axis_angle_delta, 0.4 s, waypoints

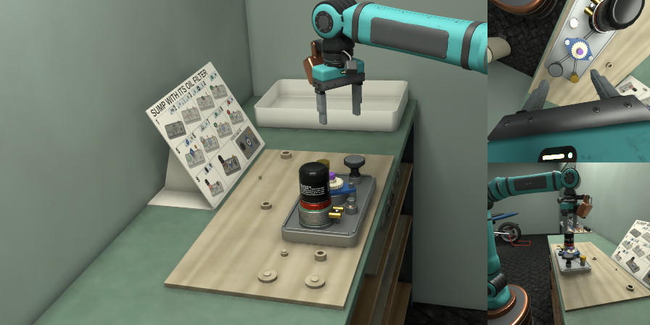R 553 -287 245, 0 0 -100, 78 62 0, 80. Camera 385 1150 788, 25 -88 -41, -97 -23 -10

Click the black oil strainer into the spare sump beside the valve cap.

position: 0.3 0.7 0.0; rotation: 0.73 -0.01 0.69 0.3
